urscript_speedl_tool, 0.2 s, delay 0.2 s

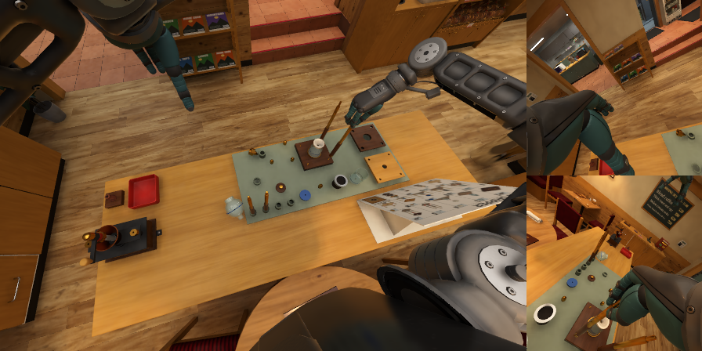R 319 490 406, -2 100 -1, -96 -2 -26, 4, tips 15 37 124, 24 56 125, 7 57 125, -10 43 55. L -158 229 280, 0 100 0, 52 0 -86, 96, tips 15 12 123, 21 -106 124, 4 -106 125, -13 -107 122. Head -31 67. Camera 792, 0 92 39, 100 0 0

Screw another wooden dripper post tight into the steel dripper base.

speedl(in_tool([0.002, -0.003, 0.003, 0.00, 0.00, 0.00]), a=5) # right
rq_move(255) # right
set_thumb([0.000, 0.000, 0.000]) # right
set_index([0.000, 0.000, 0.000]) # right
set_middle([0.000, 0.000, 0.000]) # right
set_ring([0.000, 0.000, 0.000]) # right
speedl(in_tool([0.000, 0.000, 0.000, 0.00, 0.00, 0.00]), a=5) # left
rq_move(0) # left
set_thumb([0.000, 0.000, 0.000]) # left
set_index([0.000, 0.000, 0.000]) # left
set_middle([0.000, 0.000, 0.000]) # left
set_ring([0.000, 0.000, 0.000]) # left
set_head([0.00, 0.00])
